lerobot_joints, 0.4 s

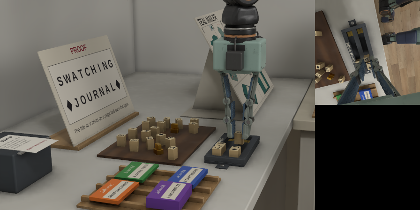R joints 6 21 37 132 -23 34 -49, 337 163 65, 0 0 -100, -99 -14 0, 17. Torso joints 317. Camera -37 1144 377, 49 -84 -24, -87 -49 -3
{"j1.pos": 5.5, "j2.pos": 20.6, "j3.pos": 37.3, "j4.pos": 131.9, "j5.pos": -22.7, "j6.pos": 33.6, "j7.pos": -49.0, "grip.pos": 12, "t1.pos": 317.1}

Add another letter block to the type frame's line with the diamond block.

{"j1.pos": 3.2, "j2.pos": 23.1, "j3.pos": 34.7, "j4.pos": 132.3, "j5.pos": -25.9, "j6.pos": 31.0, "j7.pos": -46.2, "grip.pos": 8, "t1.pos": 317.2}
